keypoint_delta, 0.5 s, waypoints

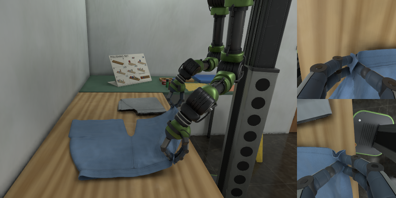R 175 410 1060, 2 100 0, 99 -2 10, 0, tips 0 -14 143, 12 -1 145, -12 -1 145. L 122 450 627, 2 100 0, -100 2 -10, 0, tips 0 19 143, 12 2 145, -12 2 144. Base. Camera 1312, 1 33 94, 100 -4 0

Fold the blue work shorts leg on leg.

R511442500512500503511499503t500518491i500486492m500486492 L525471503517501503517498503t500481492i500514493m500514492
